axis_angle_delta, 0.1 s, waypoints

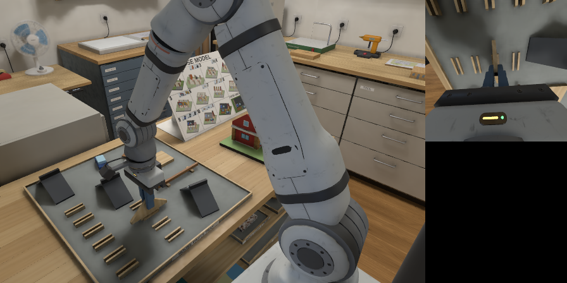R 478 91 50, 0 0 -100, 100 8 0, 8. Base. Camera -56 345 585, 63 -57 -52, -67 -74 1

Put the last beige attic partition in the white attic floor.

position: 0.5 -3.3 5.0; rotation: 0.83 -0.25 -0.50 0.4; gripper: 0.0
base: -0.1 0.0 0.0
